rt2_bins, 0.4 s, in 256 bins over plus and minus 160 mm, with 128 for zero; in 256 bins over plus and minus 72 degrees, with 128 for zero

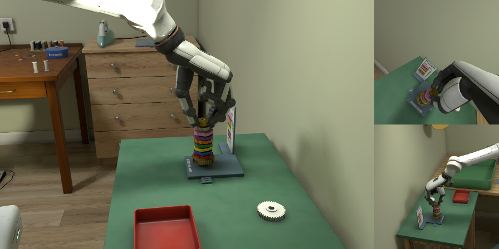R 632 103 135, -1 -1 -100, 100 2 -1, 18, tips 22 47 176, 34 88 177, 8 84 176, -14 61 79, -31 59 72. Base. Camera 393 -658 454, 24 89 -39, 97 -26 -1

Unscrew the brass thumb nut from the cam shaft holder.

0 128 128 128 128 127 130 212 128 110 134 129 139 131 128 136 130 128 128 128 128 128 128 128 128 128
